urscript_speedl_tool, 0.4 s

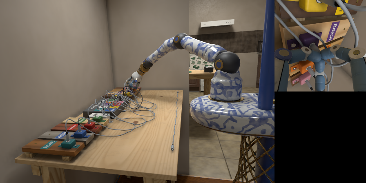R -78 308 1497, -60 73 34, -57 -68 46, 2, tips 0 -7 130, 10 3 133, -9 4 132. Base. Camera 395, -1 23 97, 100 6 0

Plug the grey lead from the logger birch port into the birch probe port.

speedl(in_tool([0.000, 0.000, 0.000, 0.00, 0.00, 0.00]), a=5)
rq_move(211)
set_thumb([0.000, -0.019, 0.004])
set_index([0.027, 0.018, 0.008])
set_middle([-0.023, 0.013, 0.008])
set_base([0.000, 0.000, 0.000])
